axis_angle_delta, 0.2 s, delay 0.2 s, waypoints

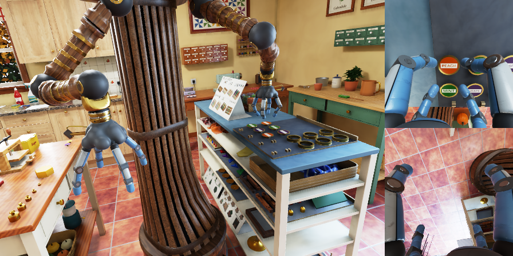R 376 -508 154, 0 0 -100, 0 100 0, 195, tips 0 -110 179, 109 0 179, 0 109 179, -109 0 179. L 317 513 85, 0 0 -100, 96 28 0, 78, tips 0 49 179, 49 0 179, 0 -49 179, -49 0 179. Base. Camera 1030 -733 505, -71 62 -33, 68 73 -9

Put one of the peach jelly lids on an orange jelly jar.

right position: 0.0 0.0 0.0; rotation: -0.77 -0.57 0.29 0.1; middle: 0.0 0.0 0.0
left position: 0.0 0.2 -0.7; rotation: -0.65 0.45 0.61 0.1; gripper: 7.7; thumb: 0.0 -0.1 0.0; index: 0.1 0.0 0.0; middle: 0.0 0.0 0.0; ring: 0.0 0.0 0.0
base: 0.0 0.0 -0.1
